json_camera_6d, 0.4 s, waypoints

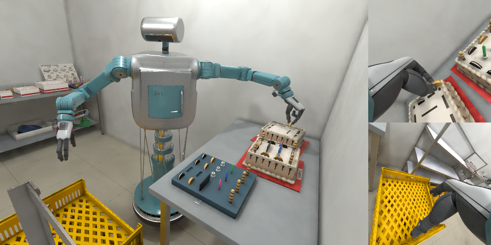R -532 133 840, -5 92 38, 19 38 -90, 96, tips 15 -12 123, 21 106 124, 4 106 125. L 600 -6 1009, -6 92 38, -75 -29 59, 0, tips 15 -37 124, 17 -56 125, 7 -44 63. Base. Camera 506, 5 -92 -38
{"right": {"position": [-0.532, 0.133, 0.840], "rotation": [0.980, -0.025, 0.198, 0.192, 0.384, -0.903], "gripper": 0.096, "thumb": [0.015, -0.012, 0.123], "index": [0.021, 0.106, 0.124], "middle": [0.004, 0.106, 0.125]}, "left": {"position": [0.600, -0.006, 1.009], "rotation": [-0.656, 0.252, -0.711, -0.753, -0.288, 0.592], "gripper": 0.000, "thumb": [0.015, -0.037, 0.124], "index": [0.017, -0.056, 0.125], "middle": [0.007, -0.044, 0.063]}, "base": [0.000, 0.000, 0.000]}

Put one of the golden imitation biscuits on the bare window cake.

{"right": {"position": [-0.532, 0.133, 0.840], "rotation": [0.980, -0.024, 0.198, 0.192, 0.384, -0.903], "gripper": 0.096, "thumb": [0.015, -0.012, 0.123], "index": [0.021, 0.106, 0.124], "middle": [0.004, 0.106, 0.125]}, "left": {"position": [0.661, 0.027, 1.055], "rotation": [-0.664, 0.247, -0.705, -0.745, -0.292, 0.600], "gripper": 0.000, "thumb": [0.016, -0.048, 0.120], "index": [0.018, -0.046, 0.122], "middle": [0.007, -0.044, 0.063]}, "base": [0.000, 0.000, 0.000]}
